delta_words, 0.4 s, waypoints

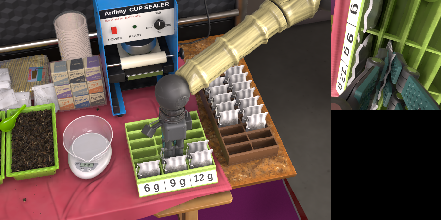R -5 1196 923, -1 100 0, -21 0 98, 6. Base. Camera 1274, -2 74 67, 100 2 0

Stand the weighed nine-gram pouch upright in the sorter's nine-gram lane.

R left 1 tipaway 0 open 14 B500500500
